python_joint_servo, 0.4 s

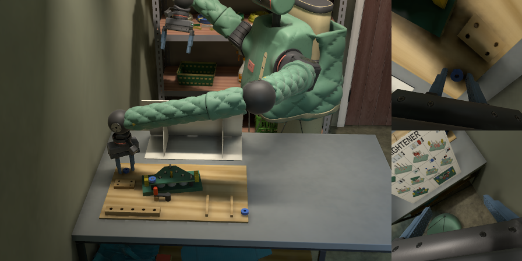R joints 139 41 -102 127 -67 67 -135, 550 -21 329, 33 27 -90, 64 -77 0, 110. L joints 111 38 -122 82 109 -75 123, 909 287 25, -1 0 -100, 100 -7 -1, 39. Torso joints 445. Base. Camera 1322 1781 1140, -36 -77 -53, -90 44 -2
right.servo_j([2.423, 0.712, -1.786, 2.225, -1.176, 1.166, -2.348])
right.gripper.move(0.110)
left.servo_j([1.945, 0.662, -2.126, 1.436, 1.911, -1.308, 2.147])
left.gripper.move(0.039)
torso.move(0.445)
base.move(0.000, 0.000, 0.000)

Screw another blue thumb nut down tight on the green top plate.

left.servo_j([1.943, 0.662, -2.125, 1.435, 1.911, -1.309, 2.146])
left.gripper.move(0.021)
